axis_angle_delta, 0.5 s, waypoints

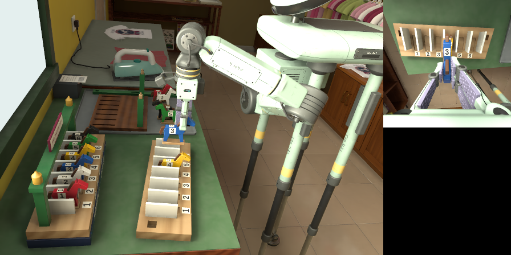R 572 249 1071, -1 -1 -100, -16 -99 1, 14. Base. Camera 756 1027 1524, -23 -83 -50, -97 20 10

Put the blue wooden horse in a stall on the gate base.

position: 0.9 3.9 -7.7; rotation: 0.19 -0.14 -0.97 2.1; gripper: 0.7
base: 0.0 0.0 0.0
